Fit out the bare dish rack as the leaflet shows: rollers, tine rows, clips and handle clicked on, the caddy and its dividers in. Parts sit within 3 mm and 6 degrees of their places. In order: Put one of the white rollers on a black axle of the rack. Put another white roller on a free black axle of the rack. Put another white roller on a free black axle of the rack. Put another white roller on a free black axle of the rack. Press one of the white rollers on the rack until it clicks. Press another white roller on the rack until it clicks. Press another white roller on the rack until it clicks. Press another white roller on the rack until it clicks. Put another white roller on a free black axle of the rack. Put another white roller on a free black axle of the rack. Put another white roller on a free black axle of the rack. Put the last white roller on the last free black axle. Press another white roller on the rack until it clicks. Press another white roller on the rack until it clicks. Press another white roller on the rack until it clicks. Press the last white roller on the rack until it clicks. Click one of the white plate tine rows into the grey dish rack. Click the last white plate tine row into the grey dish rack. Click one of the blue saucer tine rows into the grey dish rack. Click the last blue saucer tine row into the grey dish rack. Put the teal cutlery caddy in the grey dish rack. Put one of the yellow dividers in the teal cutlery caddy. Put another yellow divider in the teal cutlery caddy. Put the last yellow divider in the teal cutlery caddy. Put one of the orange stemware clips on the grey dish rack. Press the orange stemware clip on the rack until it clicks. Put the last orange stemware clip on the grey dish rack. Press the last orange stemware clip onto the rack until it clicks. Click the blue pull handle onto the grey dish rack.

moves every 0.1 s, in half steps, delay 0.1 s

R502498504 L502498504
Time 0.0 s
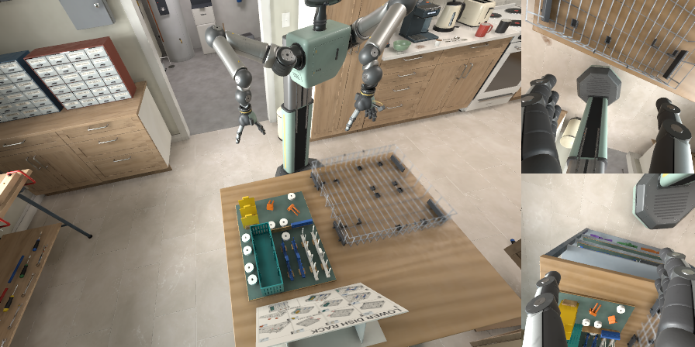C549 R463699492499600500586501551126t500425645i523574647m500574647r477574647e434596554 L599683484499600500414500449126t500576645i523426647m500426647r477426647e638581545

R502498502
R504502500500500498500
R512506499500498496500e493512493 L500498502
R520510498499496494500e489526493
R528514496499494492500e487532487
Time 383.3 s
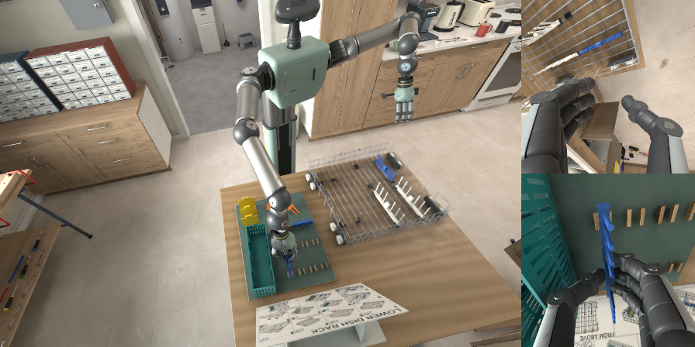C549 R501731343510598484598493519005t500490644i523506646m500513647r477508646e468634422 L647680483513596474525522594036t500527645i523474646m500474646r477474647e663609570

R499396504e498442504
R498410504t500533477i500481490m500475488e505446505
R499428504e508462503
R499460504
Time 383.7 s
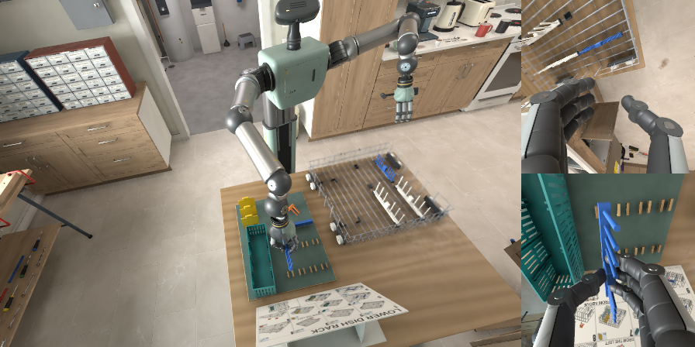C549 R502711343510598484598493519005t500491643i523506646m500513647r477508646e465622423 L647680483513596474525522594036t500527645i523474646m500474646r477474647e663610570

hold
hold
hold
R519500525
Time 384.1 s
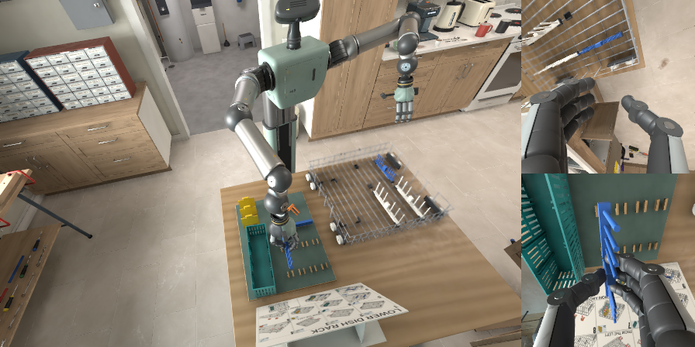C549 R501710343510598484598493519005t500491643i523505646m500513647r477508646e466622423 L647680483513596474525522594036t500527645i523474646m500474646r477474647e663609570

R544504550
R564506571502498498500
R578510587
R583510591502498498500e502496500
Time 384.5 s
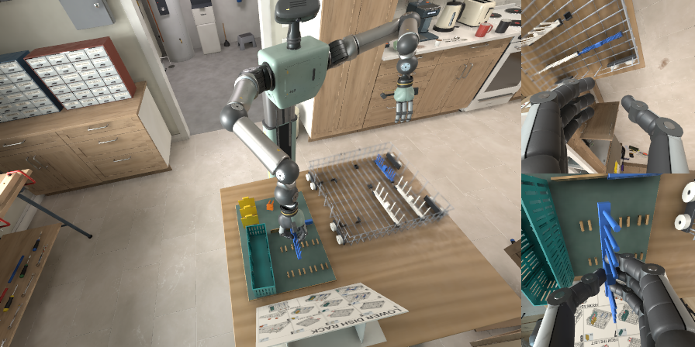C549 R512711354511598485598492519005t500491643i523505646m500513647r477508646e462621424 L647680483513596474525522594036t500527645i523474646m500474646r477474647e663609570

R587508594
R587504592502498498500
R587504592
R583504589502498498500e541502495
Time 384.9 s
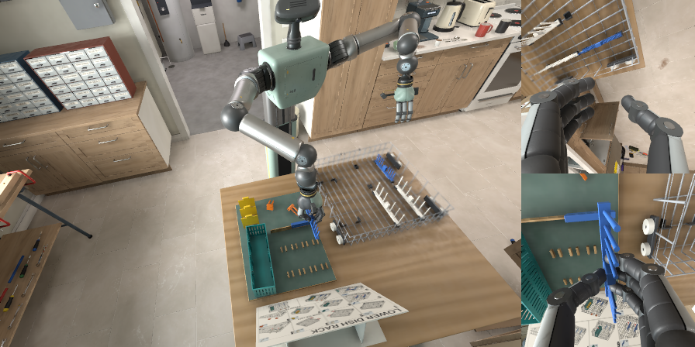C549 R534713376512598486597491520005t500491643i523505646m500513647r477508646e464621423 L647680483513596474525522594036t500527645i523474646m500474646r477474647e663609570

R585504593502496496500t500532478i500483490m500474487r500479489e547500496
R583502591e553504497
R585502591502498498500e561506498
R585500590504498499500e566504500
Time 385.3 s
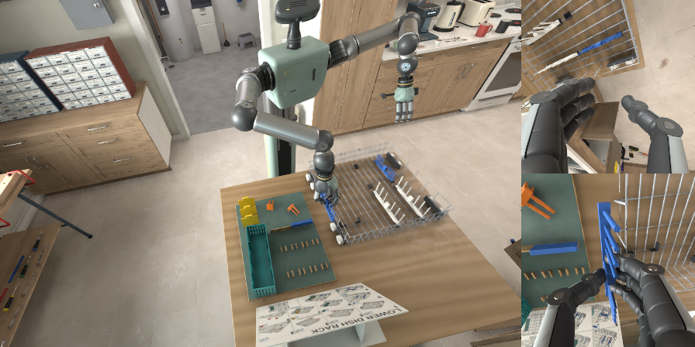C549 R553714396514598487597489522005t500490643i523505645m500513647r477508646e474621423 L647680483513596474525522594036t500527645i523474646m500474646r477474647e663609570

R587500592502498496500e572506503
R583500589502498498500e574504507
R585500591502496498500e583504513
R585504591
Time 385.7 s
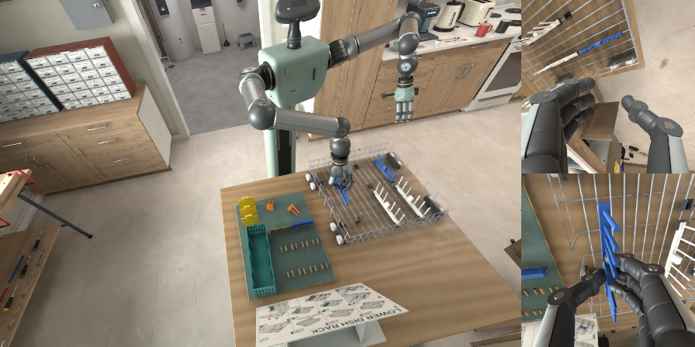C549 R572715416515598490596488524005t500490643i523505645m500513647r477508646e491621424 L648680483513596474525522594036t500527645i523474646m500474646r477474647e663609570

R583508589501498496500
R581516589502498496500
R582524587
R582530587502498498500e592524540
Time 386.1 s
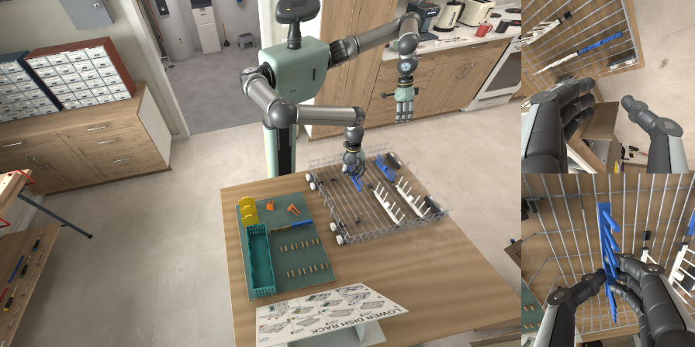C549 R591719436517598491596486525005t500490643i523505645m500513647r477508646e510626430 L648680483513596474525522594036t500527645i523474646m500474646r477474647e663609570

R580534585501498496500t500532479i500483492m500473486e587522545
R576538582501498496500
R567542575
R542550550500498498500
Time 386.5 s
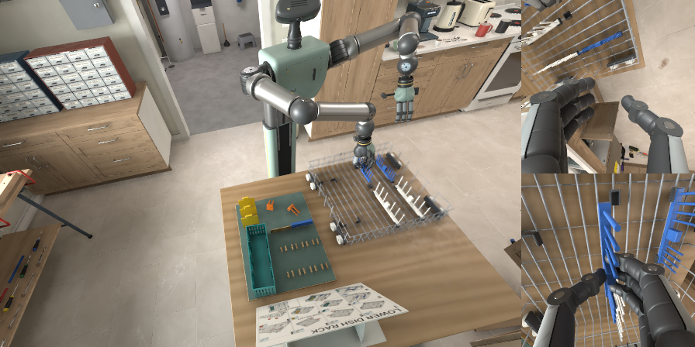C549 R608727453518598492595485526005t500490643i523506646m500513647r477508646e528632441 L648680483513596474525522594036t500527645i523474646m500474646r477474647e663609569

R518554520
R500534502
hold
hold
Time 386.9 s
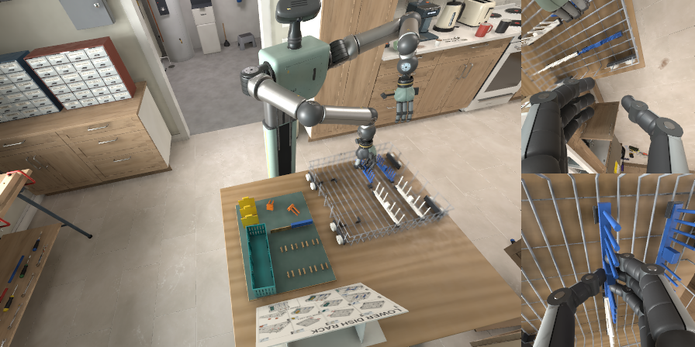C549 R611735456518598492595484526005t500490643i523506646m500513647r477508646e531637443 L648680483513596474525522594036t500527645i523474646m500474646r477474647e663609569

hold
hold
hold
R496498499
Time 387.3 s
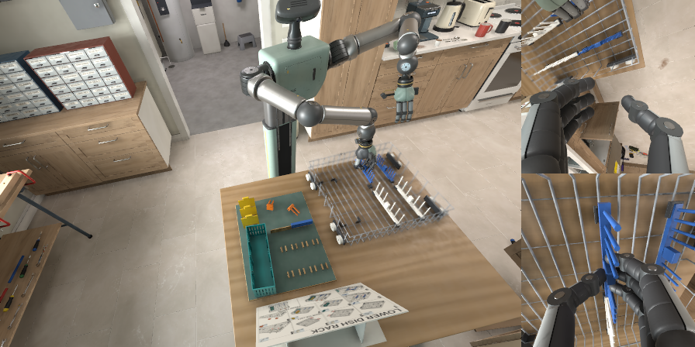C549 R611735456519598492595484526005t500490643i523506646m500513647r477508646e531637443 L648680483513596474525522594036t500527645i523474646m500474646r477474647e663609569

hold
R496498499
hold
Rt500531480i500483491m500472485
hold
R496504501
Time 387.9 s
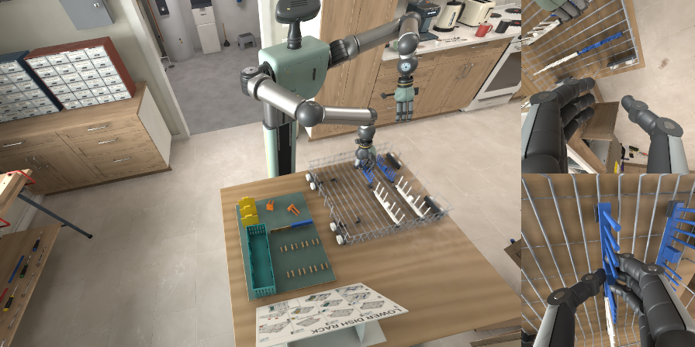C549 R611735456519598492595484526005t500490643i523505646m500513647r477507646e531637443 L648680483513596474525522594036t500527645i523474646m500474646r477474647e663609569

R496516499502502498500
R496524499
R496522498
R499514496
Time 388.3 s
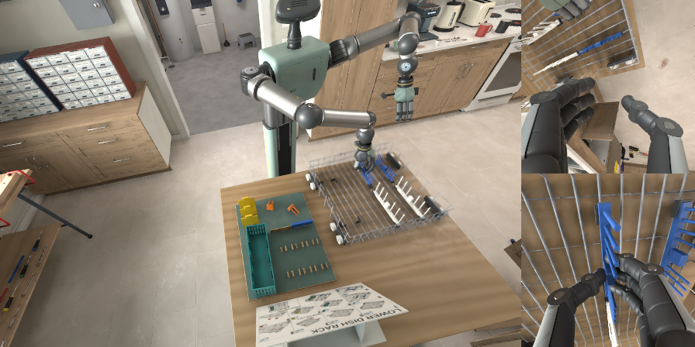C549 R611740455519598493595483525005t500490643i523505646m500513647r477507646e530640443 L648680483513596474525522594036t500527645i523474646m500474646r477474647e663609569

R501506492498500498500
R499504492496500498500
R499504496490500497500
R498508502488500496500
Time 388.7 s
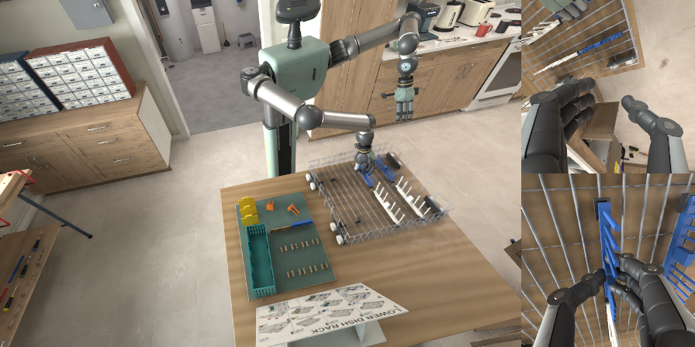C549 R611741454520597490595483526005t500490643i523505646m500513647r477507646e530641443 L648680483513596474525522594036t500527645i523474646m500474646r477474647e663609569

R496508503490500497500
R496506503494500499500
hold
hold
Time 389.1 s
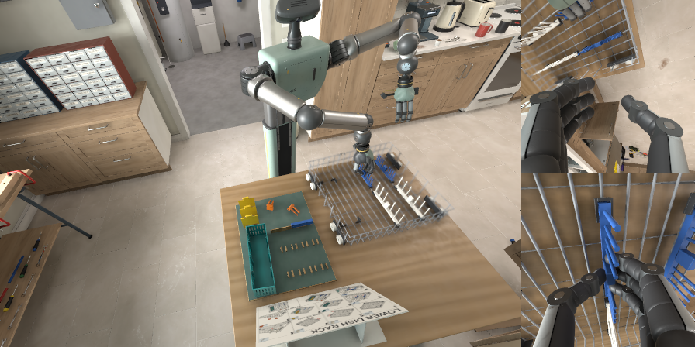C549 R611743454521597485595483527005t500490643i523505646m500513647r477507646e531642444 L648680483513596474525522594036t500527645i523474646m500474646r477474647e663609569

hold
R498506502t500531481m500472484r500479488
R498512502
R496518501498498500500e507506507
R496522501
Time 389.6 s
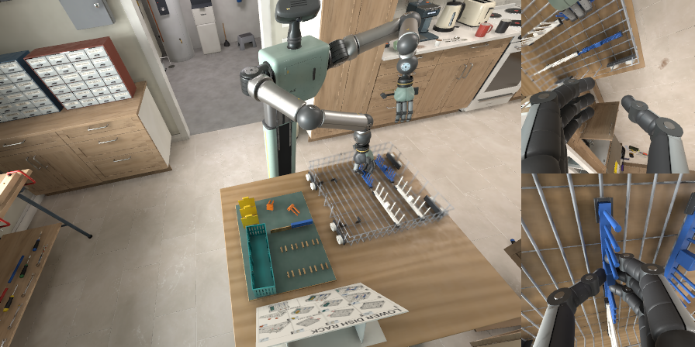C549 R611743454522596485595483527005t500490643i523505646m500513646r477507646e532642444 L647680483513596474525522594036t500527645i523474646m500474646r477474647e663609569

R496522501t500534476i500482490m500477490r500481490
R498520500
R498510502
R498500502
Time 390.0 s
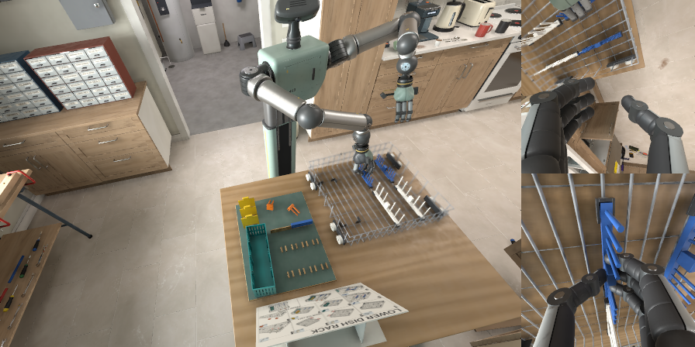C549 R611744454522596484595483528005t500491643i523505646m500514646r477508646e532642445 L647680483513596474525522594036t500527645i523474646m500474646r477474647e663609569

R498492502
R498486502
R498486502
hold
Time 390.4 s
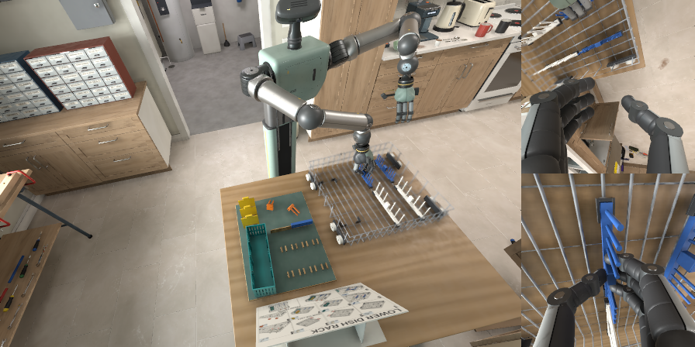C549 R611743454521596484595484528005t500491643i523505646m500514647r477508646e531641444 L648680483513596474525522594036t500527645i523474646m500474646r477474647e663609569

hold
hold
hold
R498496502t500526484i500487493m500482493r500485493
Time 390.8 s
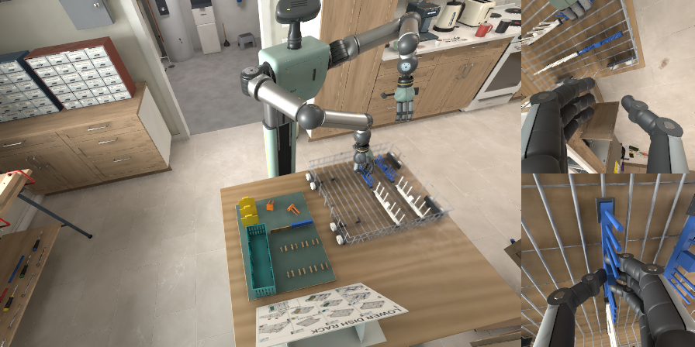C549 R611743454522596484595483528005t500491643i523505646m500514647r477508646e531641444 L648680483513596474525522594036t500527645i523474646m500474646r477474647e663609570

R498500502t500509496i500495498m500494498r500495498
Rt500499500i500501500m500501500r500501500
R496496501
R496498501t500500499i500500499m500501500
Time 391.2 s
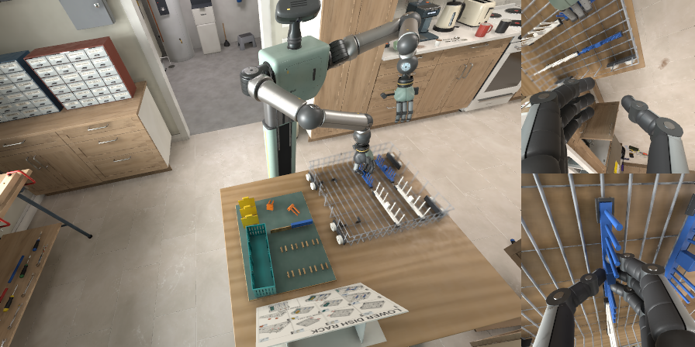C549 R611743454522596484595483528009t500489644i523507647m500515647r477510646e532641444 L648680483513596474525522594036t500527645i523474646m500474646r477474647e663609570

R496496501t500500499i500500499r500500499
R496480503t500498499i500502499m500503499r500502499
R496460503t500493500i500509499m500506499r500509499
R496442501t500489501i500514499r500510500
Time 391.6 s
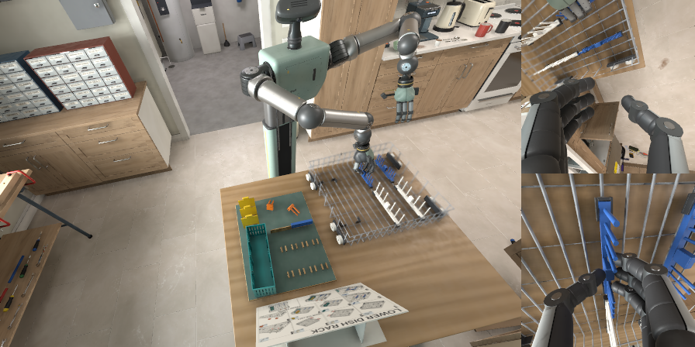C549 R611739454522596484595483528014t500486643i523511646m500518646r477513646e531639444 L648680483513596474525522594036t500527645i523474646m500474646r477474647e663609569

R496426499t500491502i500513500m500503500r500508501e495456493
R496416501t500496501i500506501r500503501e495448495
R498414502t500499501i500501501m500499500e494448497
R498424502e496458499
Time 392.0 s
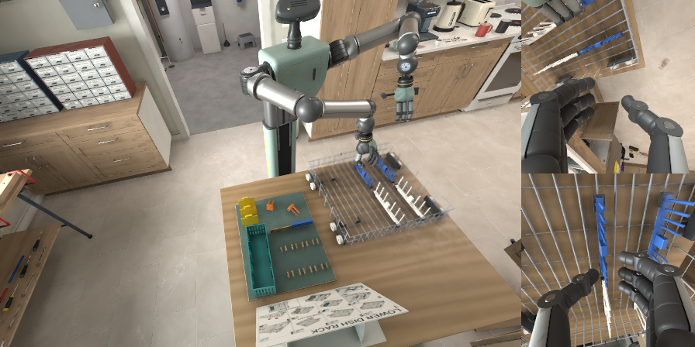C549 R611724455522596485594483528025t500479644i523522646m500521646r477520646e530631442 L648680483513596474525522594036t500527645i523474646m500474646r477474647e663609569

R498438500e498466502
R496466501i500499500
hold
hold
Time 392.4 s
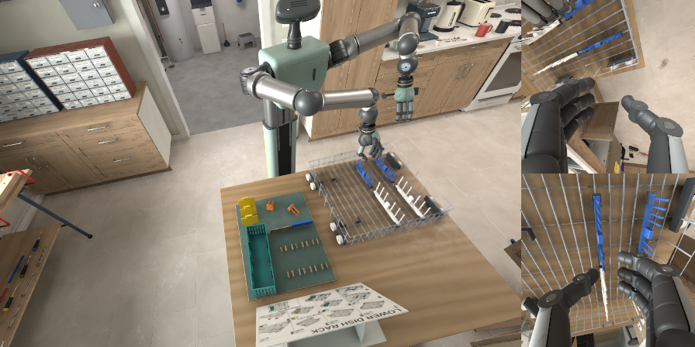C549 R611714454522596485595483528024t500479645i523520646m500520646r477520646e528623442 L648680483513596474525522594036t500527645i523474646m500474646r477474647e663609569

hold
hold
R476500483t500498500i500502500m500502500r500502500
R450500461500502502500t500494500i500505500m500505500r500506500
R425500440502502502500t500491500i500509500m500509500r500509500
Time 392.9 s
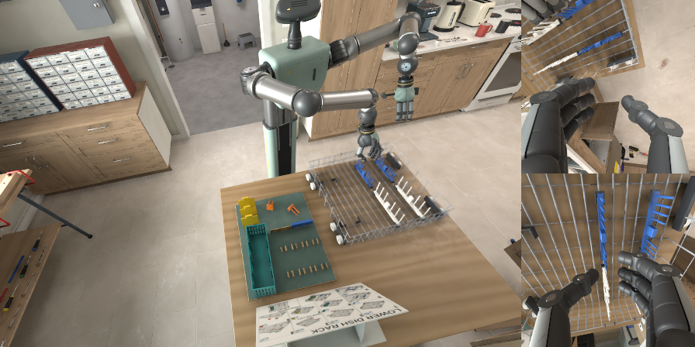C549 R606714450521597484595484527027t500477645i523522646m500522646r477522646e524624439 L648680483513596474525522594036t500527645i523474646m500474646r477474647e663609569

R412502430504502502500t500489500i500511500m500511500r500511500e425494454
R407502426503502504500t500488500i500511500m500511500r500511500
R407500426501502504500t500488500i500511500m500511500r500512500
R407500426501502504500t500487500i500512500m500512500r500512500
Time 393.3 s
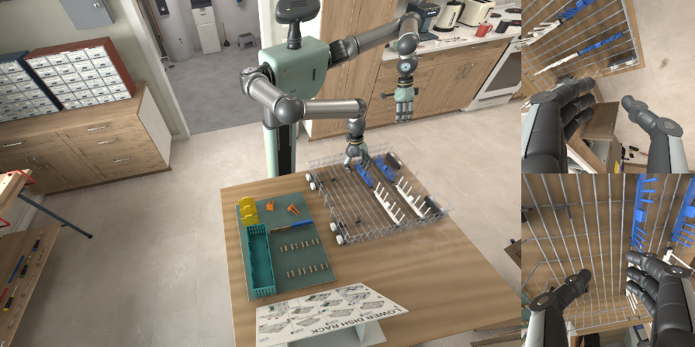C549 R589715436519597486595486526049t500466645i523533646m500533646r477533647e510622431 L647680483513596474525522594036t500527645i523474646m500474646r477474647e663609569

R409500426501502504500t500487500i500512500m500512500r500512500
R407502424501502504500t500487500i500512500m500512500r500512500e416494479
R405502425501502504500t500487500i500512500m500512500r500512500
R405502423501502504500t500487500i500512500m500512500r500512500
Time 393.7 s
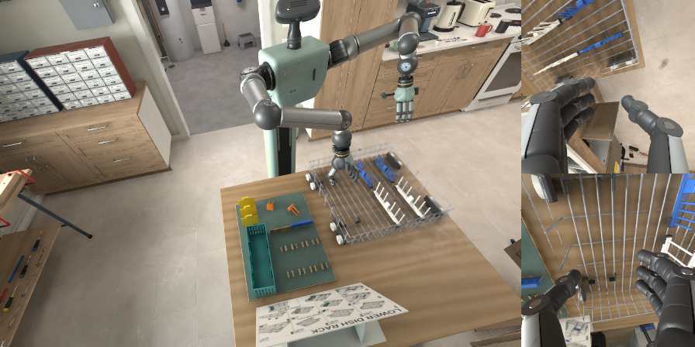C549 R567715417515598486596488524081t500450645i523549647m500549647r477549647e486622423 L648680483513596474525522594036t500527645i523474646m500474646r477474647e663609570

R407502426501502504500t500488500i500511500m500511500r500510500
R407500424501502504500m500507500e432500497
R409502426501502504500e435494502
R407502424501502504500
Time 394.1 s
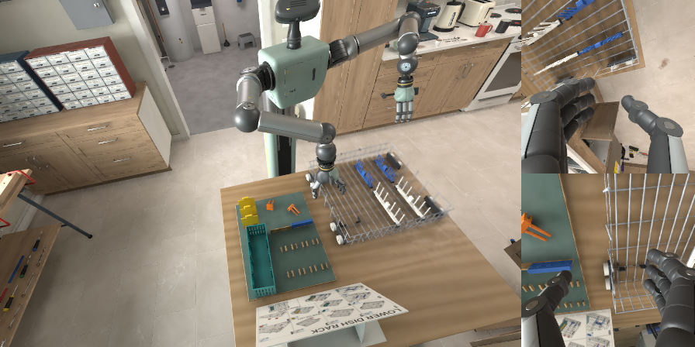C549 R547716400512598488597491523101t500440645i523559647m500559647r477558647e469621423 L647680483513596474525522594036t500527645i523474646m500474646r477474647e663609570

R405502423501502504500
R405500423501502504500
R407502426501502504500
R407502426501502504500e469496506
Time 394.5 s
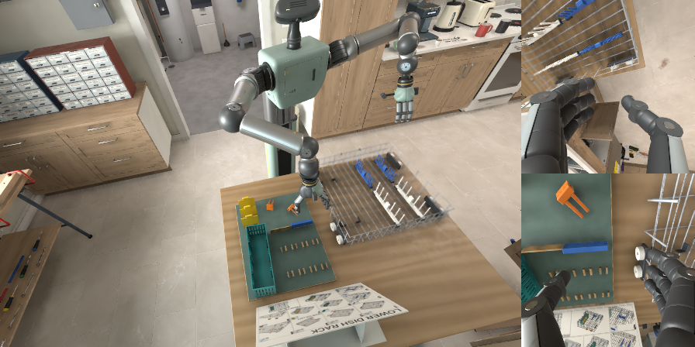C549 R529717386509599489597493522102t500439645i523559647m500559647r477559647e460622424 L647680483513596474525522594036t500527645i523474646m500474646r477474647e663609570

R407502424
R407500422499502504500
R407502424501502504500
R409502426501502504500
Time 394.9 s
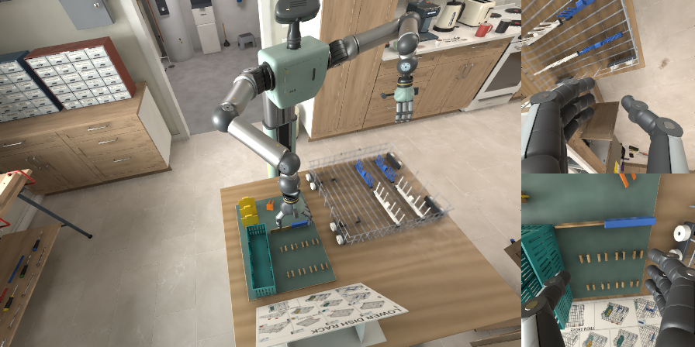C549 R507717366506599490598496521103t500439645i523559647m500559647r477559647e453622425 L647680483513596474525522594036t500527645i523474646m500474646r477474647e663609570

R407502426501502504500
R411500426499502504500e533508492
R414500429499502504500e550512490
R427498438499502504500
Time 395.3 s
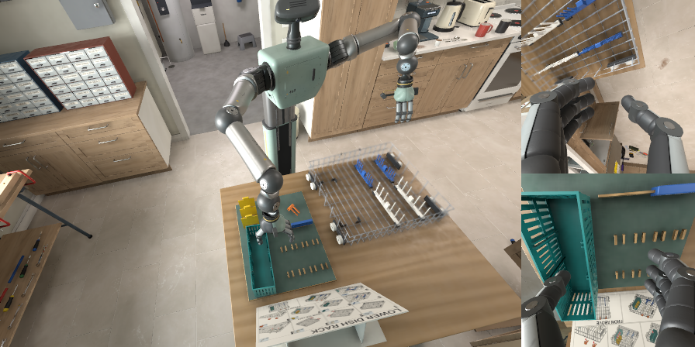C549 R487718350504600492598498519103t500439645i523559647m500559647r477559647e459624424 L647680483513596474525522594036t500527645i523474646m500474646r477474647e663610570

R443500454499502504500
R469498476
R491498495
hold
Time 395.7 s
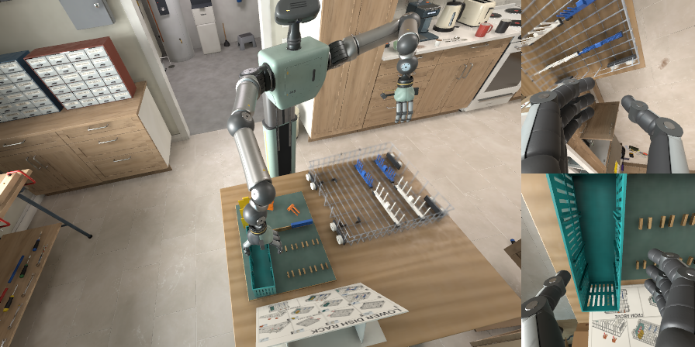C549 R479718343502600492598500519103t500439645i523559647m500559647r477559647e467628422 L647680483513596474525522594036t500527645i523474646m500474646r477474647e663610570

R497498506
R495498505
R481506506500506500500
R467516506500510500500
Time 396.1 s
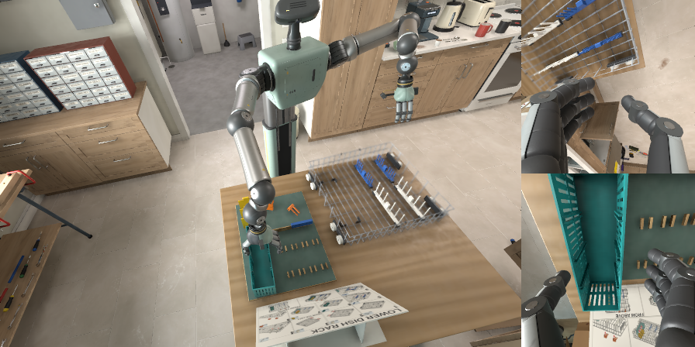C549 R478719343502600492599500517103t500439645i523559647m500559647r477559647e465629423 L647680483513596474525522594036t500527645i523474646m500474646r477474647e663610570

R471534506500508500500
R487550506500504500500
R496550503
R499538504
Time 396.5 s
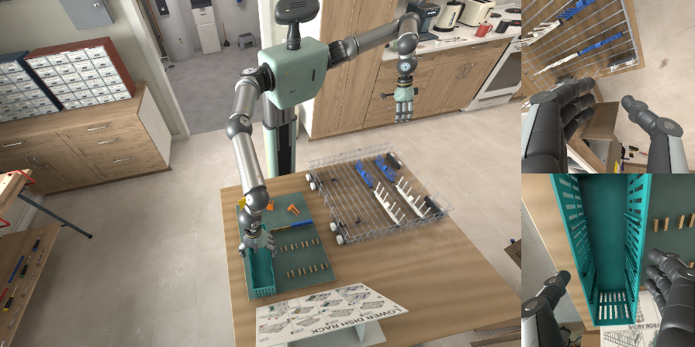C549 R474728344501600492599500513103t500439645i523559647m500559647r477559647e465635422 L647680483513596474525522594036t500527645i523474646m500474646r477474647e663610570

R501518504
hold
hold
R497498506
